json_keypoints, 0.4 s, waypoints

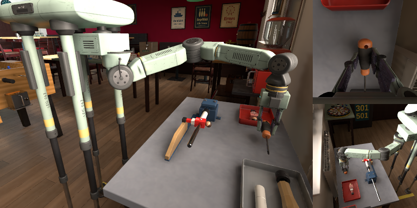R 835 85 840, -1 2 -100, 100 -4 -1, 32. Base. Camera 700 -639 1177, -39 85 -36, 91 41 -1
{"arm": {"points": [836.0, 82.9, 959.9, 809.4, 85.9, 840.1, 861.2, 84.1, 839.8]}, "base": [0.0, 0.0, 0.000]}

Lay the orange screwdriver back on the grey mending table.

{"arm": {"points": [836.3, 83.1, 923.1, 826.8, 84.7, 803.0, 847.1, 84.7, 803.1]}}
